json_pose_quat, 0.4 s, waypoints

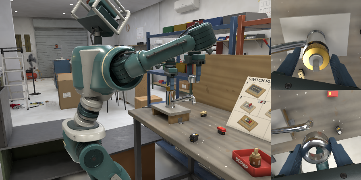R 445 -212 1079, 0 -1 -100, -10 -99 1, 54. L 485 21 996, 0 0 -100, 38 93 0, 60. Base. Camera -336 -986 1232, 49 85 -19, 87 -50 -3
{"right": {"position": [0.445, -0.212, 1.079], "rotation": [0.004, 0.999, -0.051, -0.001], "gripper": 0.054}, "left": {"position": [0.485, 0.021, 0.996], "rotation": [0.000, -0.192, -0.981, 0.001], "gripper": 0.060}, "base": [0.000, 0.000, 0.000]}

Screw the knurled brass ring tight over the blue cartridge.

{"right": {"position": [0.444, -0.212, 1.080], "gripper": 0.044}, "left": {"position": [0.485, 0.021, 0.997], "rotation": [0.000, 0.284, -0.959, 0.001]}}
